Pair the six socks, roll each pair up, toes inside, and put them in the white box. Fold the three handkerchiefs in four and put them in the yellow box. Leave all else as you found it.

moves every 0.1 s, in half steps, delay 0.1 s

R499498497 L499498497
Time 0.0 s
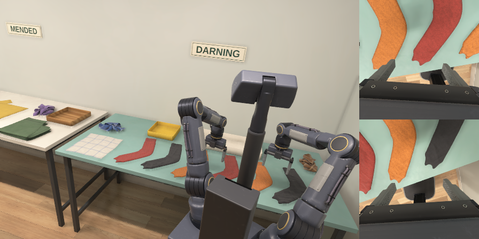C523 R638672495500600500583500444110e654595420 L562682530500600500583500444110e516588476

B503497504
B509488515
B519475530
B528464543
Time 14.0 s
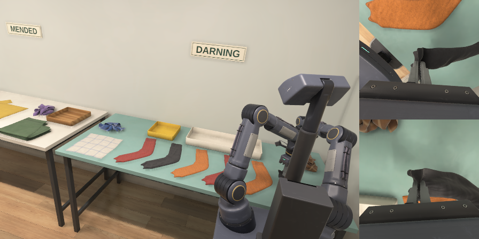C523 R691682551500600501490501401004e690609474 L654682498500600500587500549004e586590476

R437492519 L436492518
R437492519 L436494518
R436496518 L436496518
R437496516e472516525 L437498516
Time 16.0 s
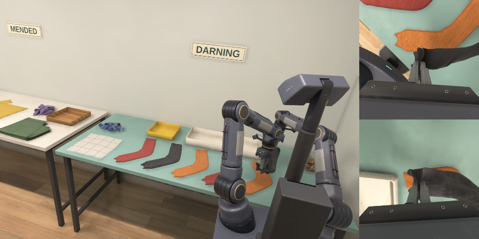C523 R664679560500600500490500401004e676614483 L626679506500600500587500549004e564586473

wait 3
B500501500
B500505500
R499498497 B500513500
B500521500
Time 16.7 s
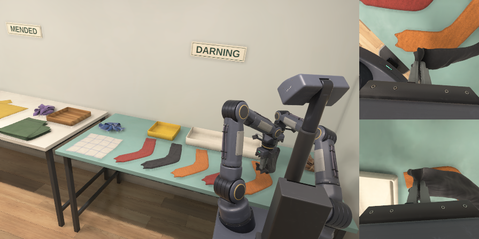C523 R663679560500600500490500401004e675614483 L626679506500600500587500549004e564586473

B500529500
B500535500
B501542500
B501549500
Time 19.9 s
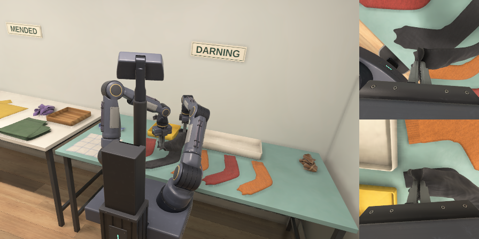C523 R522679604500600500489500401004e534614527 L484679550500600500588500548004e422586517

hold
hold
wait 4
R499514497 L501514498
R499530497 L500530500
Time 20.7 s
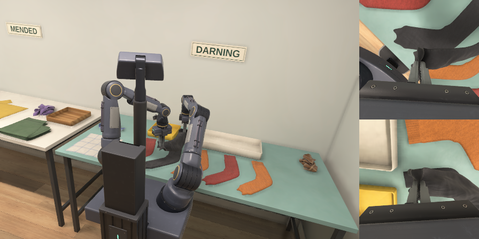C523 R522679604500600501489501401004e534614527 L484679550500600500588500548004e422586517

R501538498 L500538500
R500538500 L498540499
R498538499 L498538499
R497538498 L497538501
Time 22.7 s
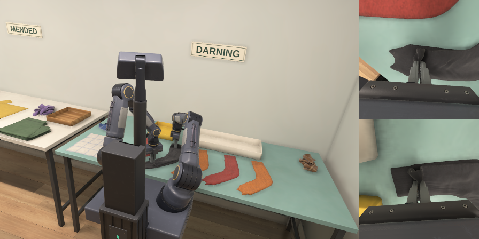C523 R508715609500600500488500401004e527628537 L471715555500600500588500548004e432592531

hold
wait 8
R501500498 L501500498
hold
L499500497
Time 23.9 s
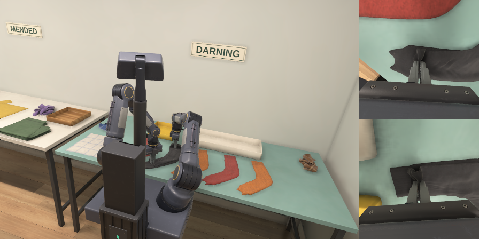C523 R508715609500600500488500401004e526629537 L471715555500600500588500548004e432592531

R499500497 L499500497
hold
hold
L501500498
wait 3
R501500506500500500540 L493500496500502500540
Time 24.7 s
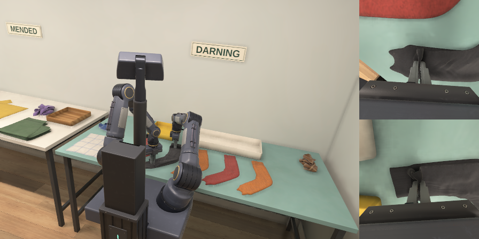C523 R508715609500600500488500401004e526629537 L471715555500600500588500548004e432593532

R503500514500500500540 L485500490500502500540
R503500521500500500540 L479500489500500500540
R504498524500500500539 L477498487501500498540
R502498518 L482498488500500500540
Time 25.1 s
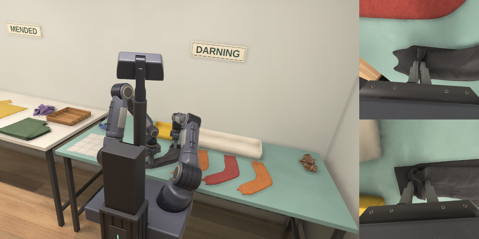C523 R508715612500600500488500401033e525632539 L468715554500600500588500548010e431592531

R502498508 L491498492500500500532
hold
hold
hold
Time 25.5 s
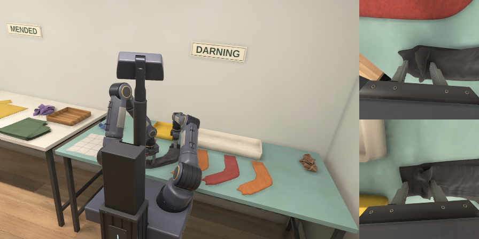C523 R509715614500600500488500401050e524635540 L466715553500600500588500547050e429591530

hold
R501498506504500501500 L492498495499500504500
R502496516507500500500 L485498490498500506500
R502496518508500498500 L482498488496500507500
R502498518508500498500 L482498488496500507500
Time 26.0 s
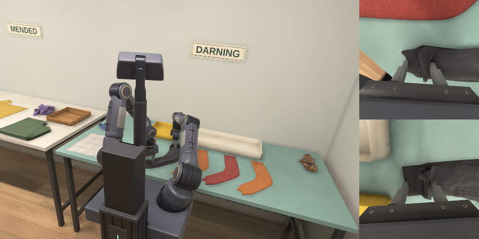C523 R509715616500600503488503401050e524635540 L464715551497600499588503547050e429591529

R502498518510500499500 L482498488496500507500
R504496519510500499500 L482496488496500509500
R502494518508500498500 L482496488496500509500
R501496520508500498500 L482496488496500509500
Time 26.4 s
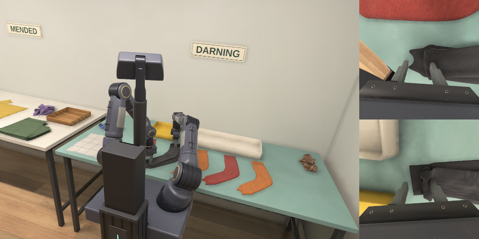C523 R510715621501600509488509401050e524636540 L461715549492600496588509547050e429591529

R501496520510500499500 L482498488496500507500
R504496519510500499500 L482498488496500507500
R504496519507500500500 L482498488496500507500
R502496518507500500500 L482496488497500508500
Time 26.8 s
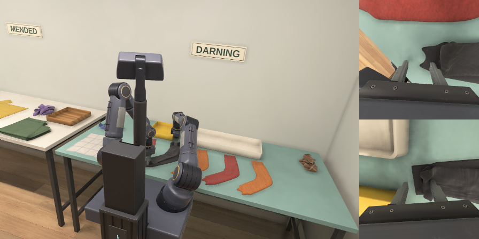C523 R510714625502599515488516402050e523637541 L457714547487599493587515547050e428591529

R502498518508500498500 L480496490497500508500
R503496517508500498500 L483496489497500508500
L488498492
R501498503
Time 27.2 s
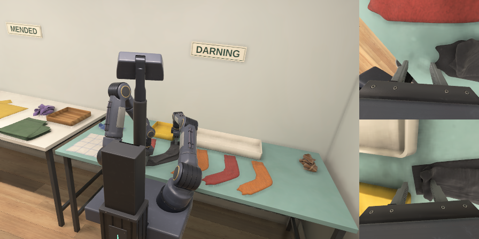C523 R510714629502598520489520403050e522639542 L453714545482598490586521547050e428590528

hold
hold
hold
R501474496500500500496 L504476498500500500496
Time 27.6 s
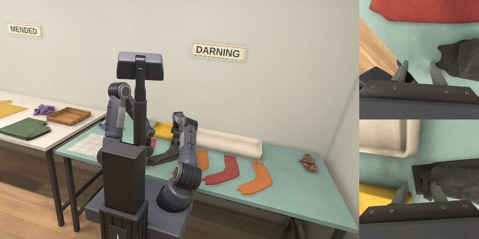C523 R510714629502598520489521403050e522639542 L453714545481598490586521547050e428590528

R502452494 L506454499
R502446487497498501500 L516448501502498497500
R502460475492496502500 L527460503503498492500
R502476463487496501496 L542478509506496487496
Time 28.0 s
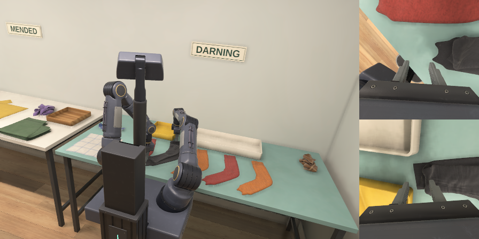C523 R511706628502598519489519402046e522636540 L455706546483598491586519547046e424588523

R505490453483496501500 L554490512508496484500
R505498448482496502500 L562498512510494485500
R506500447482496502500 L563500513510496485500
R505498448484496502500 L562500512509496487500
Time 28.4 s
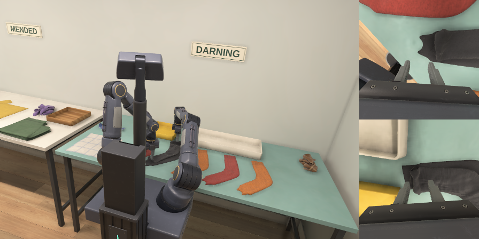C523 R511704619500600508492508401042e524632538 L466704548493600496586508551042e424588522

R506498451487496501500 L557498511505496489500
R504498469493498500497 L536498507503498492500
hold
hold
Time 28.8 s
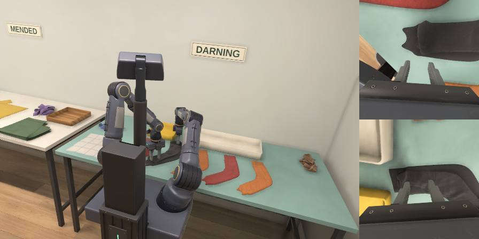C523 R512704611500600500494500400041e527627536 L476704551500600500585500553042e428588524

hold
hold
hold
B500503500
B500513500
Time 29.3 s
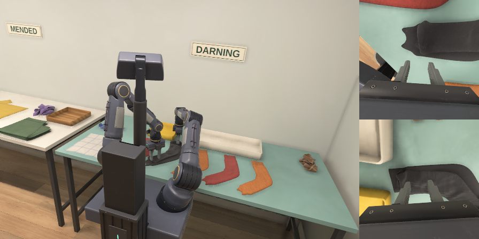C523 R512704611500600500494500400039e527627536 L475704551501600500585500553042e428588524

B500527500
B500540499
B500551499
B500558499
